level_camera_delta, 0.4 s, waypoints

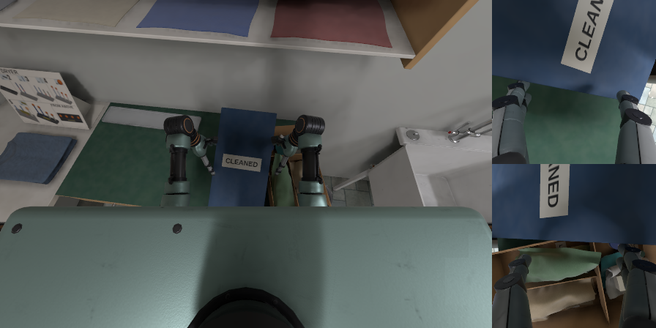R 140 662 329, -28 96 0, 7 2 100, 126, tips 0 -75 145, 12 73 147, -12 74 147. L -150 664 329, 29 96 0, 8 -2 -100, 126, tips 0 75 146, 12 -74 147, -12 -74 146. Base. Head 0 66. Camera 819, 0 91 41, 100 0 0

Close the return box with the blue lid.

R500500500499501500500t500500500i500501500m500500500 L503501499500500499500t500499500i500508503m500501500 B502489500 E500499
